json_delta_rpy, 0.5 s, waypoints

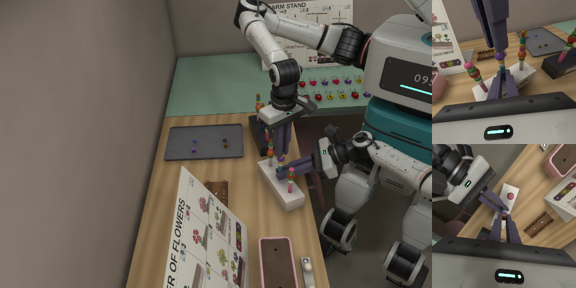R 367 -262 161, 0 0 -100, 95 -30 0, 12. L 366 -261 65, 50 -72 -48, -83 -56 0, 11. Base. Camera 1020 138 864, -53 -54 -66, -66 75 -9

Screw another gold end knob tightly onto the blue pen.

{"right": {"position": {"x": 0.1, "y": 0.1, "z": 0.0}}, "left": {"position": {"x": -0.2, "y": 0.1, "z": -0.1}, "rotation": {"roll": 0.0, "pitch": -0.1, "yaw": 0.1}, "grip": 0.23}, "base": {"forward": 0.3, "left": 0.0, "turn_left": 0.0}}
